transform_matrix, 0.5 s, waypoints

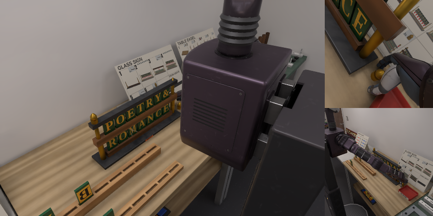R 461 -476 15, -1 0 -100, 97 25 -1, 56, tips 13 5 104, 20 74 105, 6 74 105, -8 33 55, -18 33 49. Base. Camera -86 394 729, 50 -65 -58, -80 -60 -1
matrix: -0.252 0.968 -0.006 0.461 0.968 0.252 -0.004 -0.476 -0.003 -0.007 -1.000 0.015; gripper: 0.056; thumb: 0.013 0.005 0.104; index: 0.020 0.074 0.105; middle: 0.006 0.074 0.105; ring: -0.008 0.033 0.055; little: -0.018 0.033 0.049
base: 0.000 0.000 0.000

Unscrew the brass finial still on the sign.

matrix: -0.180 0.984 -0.008 0.461 0.984 0.180 -0.004 -0.471 -0.002 -0.008 -1.000 0.199; index: 0.019 0.074 0.106; middle: 0.006 0.075 0.105; ring: -0.008 0.034 0.055; little: -0.018 0.033 0.050
